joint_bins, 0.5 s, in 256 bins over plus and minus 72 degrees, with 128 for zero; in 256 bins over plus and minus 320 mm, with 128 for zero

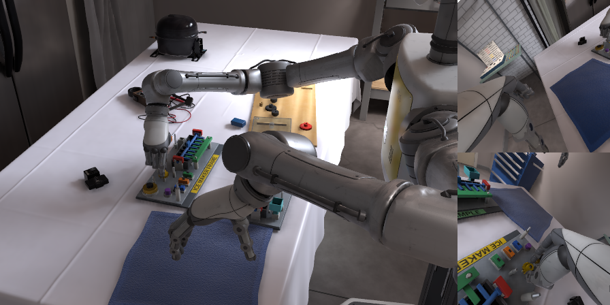R joints 54 34 -37 77 88 -82 -58, 696 -142 54, 2 0 -100, -11 99 0, 9, tips 16 32 134, 17 69 136, 7 47 71, -11 44 66. L joints 68 110 -62 131 -99 55 -131, 453 359 256, 0 0 -100, -100 0 0, 104, tips 9 10 133, 25 -112 135, 6 -113 135, -11 -113 131. Torso joints 659. Base. Camera 327 1006 875, 13 -83 -54, -99 -15 -1

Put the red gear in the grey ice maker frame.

128 133 131 138 129 126 137 21 128 128 128 128 128 128 128 128 130 128 128 129 128 128 128 128 128 128 128 255 128 128 128 128 128 128 128 128 128 128 128 128 128 128 128 128
